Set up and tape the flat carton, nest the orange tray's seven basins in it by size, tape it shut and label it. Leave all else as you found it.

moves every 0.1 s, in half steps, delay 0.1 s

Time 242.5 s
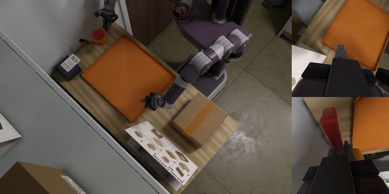C572 R406926502472591470573500432027e464819512 L468910367441577527541500591000e544824387

hold
hold
hold
hold
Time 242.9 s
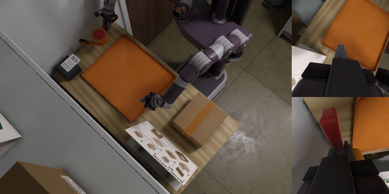C572 R405926503472591470573500431027e464819512 L467910368442577527541500591000e544824387

R483524509500500500500
R461554518502500498500
R449572521502498498500
R449568519502498500500
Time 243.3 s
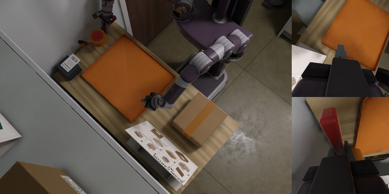C572 R398936506475592472573499432027e458831513 L468910367442577527541500591000e544824387

R465558512
R480546503
R488540497
R490538497
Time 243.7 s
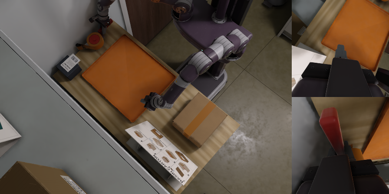C572 R392948507475593472573500432027e454844514 L468910367442577527541500591000e544823387

R492530498
R496522498
R500510498
hold
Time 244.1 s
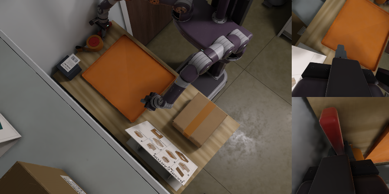C572 R390954506473592471574500432027e453850514 L468910367442577527541500591000e544824387

hold
hold
R506500498502500496516
hold
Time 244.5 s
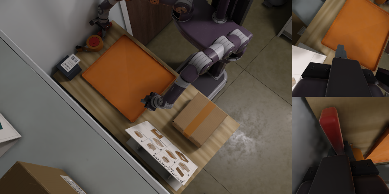C572 R391954506473592472573501432032e453850514 L468910367442577527541500591000e544824387

hold
hold
R504492502
R510456509
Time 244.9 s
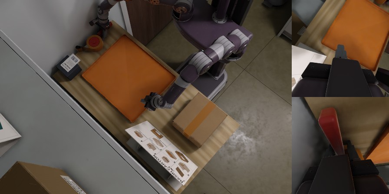C572 R391953506475593473573500432043e453850513 L468910367442577527541500591000e544824387

R517416515
R518408509494506500500
R514426495486514497500
R505450476480522497500
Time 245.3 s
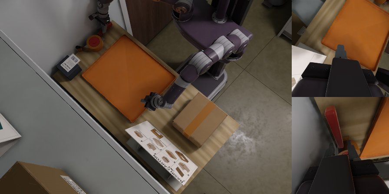C572 R394938508473591470570497429043e456836515 L468910367442577527541500591000e544824387

R498468466476526497500
R496476460472528496500
R496476460470528496500
R498476460472528496500
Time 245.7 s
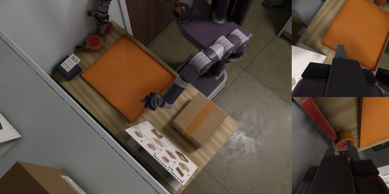C572 R392933500469586459555481418043e458833514 L467910367442577527541500591000e544824387

R498474460472528496500
R496474462472528496500
R496476462472528496500
R490480463472528496500
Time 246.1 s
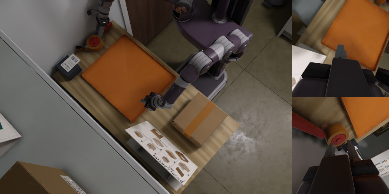C572 R391928492462578450536463415043e458831513 L468910367442577527541500591000e544824387

R486486465472530496500
R478492469474530499500
R474496468474528499500
R472498470472528498500
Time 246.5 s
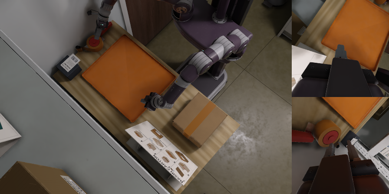C572 R387926485452568445517446418043e457833510 L468910367442577527541500591000e544824387

R472498472472528496500
R470500472472528496500
R468500472470528496500
R470500472470528496500
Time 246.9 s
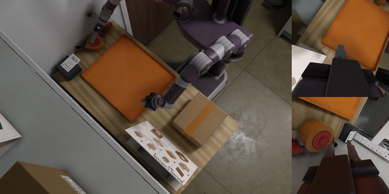C572 R380926479441558444500430428043e456838507 L468910367442577527541500591000e544824387

R470498472472528496500
R472500472472528496500
R472498470472528496500
R474498472472528496500 L504498500
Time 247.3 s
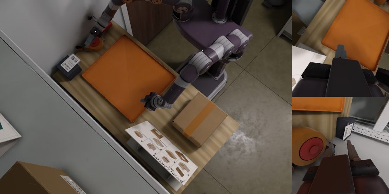C572 R373927473432549445485417446043e454843503 L468910367442577527541500591000e544824387

R471496474474530499500
R473500474474530497500
R473498474474528497500
R485498485484518499500
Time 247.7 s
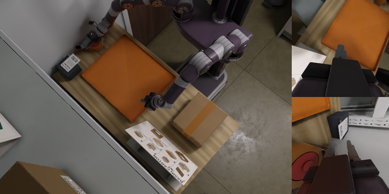C572 R367927467422541452473409467043e453848497 L468910367442577527541500591000e544824387

hold
hold
hold
hold
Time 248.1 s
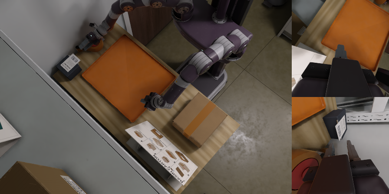C572 R366927467421539453472409470043e453849496 L468910368442577527541500591000e544824387

R502498498
R495506486500500500484
R484522465500502500500
R475534448
R473536446
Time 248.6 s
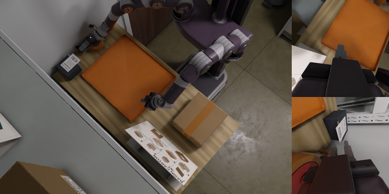C572 R363930462421539454472409471027e453856491 L468910368442577526541500591000e544824387

R475526454500502500500
R480514469
R483506477
R485504479
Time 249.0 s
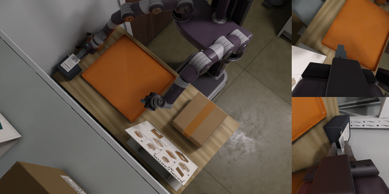C572 R358936453420540454471409471027e452865487 L467910367442577527541500591000e544823387

R489504483
R494500492
hold
hold
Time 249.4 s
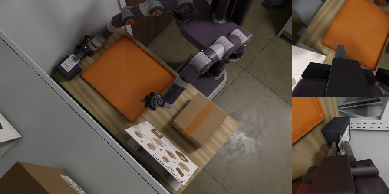C572 R355937450420540454471409471027e453868486 L467910367442577527541500591000e544823387

hold
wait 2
R506496500
hold
hold
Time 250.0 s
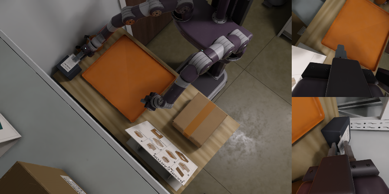C572 R355937451420539454471409471027e453867486 L467910367442577527541500591000e544824387

hold
R504498500500500500474
hold
hold
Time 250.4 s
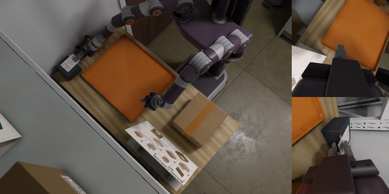C572 R355936451420539454472408471006e453866486 L468910368442577527541500591000e544823387

hold
R508508504
R510490507
R517466513
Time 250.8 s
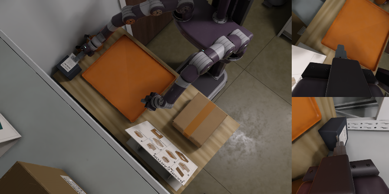C572 R355934450420537454473408472000e453865486 L467911367442577527541500591000e544824387

R525440521
R528426528
R532426532
R545438515
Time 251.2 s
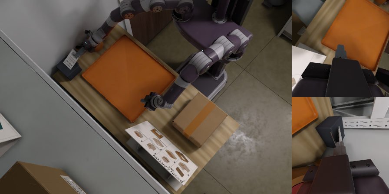C572 R360923455420539454472408471000e454848489 L468910368442577527541500591000e544823387

R565458482500504500500
R583474455502506500500
R593482441502506500500e529446448 Le498504500
R598484437500506500500
